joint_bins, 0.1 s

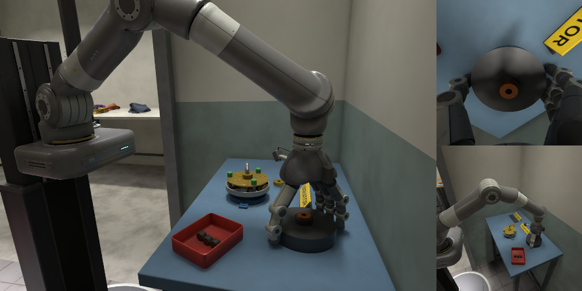R joints 6 51 15 77 -31 63 -56, 719 38 27, 0 0 -100, 64 77 0, 136, tips 0 -82 176, 30 78 178, 0 78 178, -30 78 178. Torso joints 764. Base. Camera 781 -529 361, -41 87 -26, 91 41 -4

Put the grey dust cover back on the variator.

128 128 128 128 128 128 128 193 128 129 128 128 125 128 128 125 128 128 125 128 128 128 128 128
